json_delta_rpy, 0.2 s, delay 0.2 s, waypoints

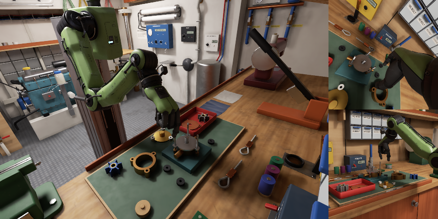R 572 -322 1043, -7 -9 -99, 90 -43 -2, 40, tips 15 9 124, 15 85 126, 6 44 74, -10 41 66. Camera 772 -700 1347, -41 77 -48, 90 44 -6

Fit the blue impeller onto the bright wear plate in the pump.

{"arm": {"position": {"x": -67.7, "y": -57.9, "z": -35.3}, "rotation": {"roll": -5.2, "pitch": 2.9, "yaw": -9.2}, "grip": 0.25, "thumb": {"thumb_x": 0.5, "thumb_y": 14.0, "thumb_z": -0.9}, "index": {"index_x": 0.5, "index_y": -15.5, "index_z": -0.9}, "middle": {"middle_x": 0.0, "middle_y": 0.0, "middle_z": -1.1}, "ring": {"ring_x": 0.0, "ring_y": 0.0, "ring_z": -1.0}}}
